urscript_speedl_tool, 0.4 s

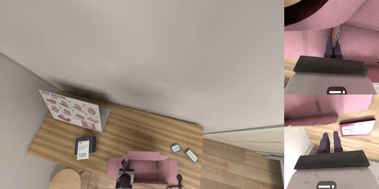R 165 881 -291, -26 96 1, 96 26 -4, 14. L -100 950 -176, 2 92 40, 100 0 -4, 3. Base. Head 0 69. Camera 978, 0 93 36, 100 0 0

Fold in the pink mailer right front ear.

speedl(in_tool([0.055, 0.028, 0.117, 0.00, 0.00, 0.00]), a=5) # right
rq_move(216) # right
speedl(in_tool([0.000, 0.000, 0.000, 0.00, 0.00, 0.00]), a=5) # left
rq_move(255) # left
set_base([0.000, 0.000, 0.000])
set_head([0.00, 0.00])
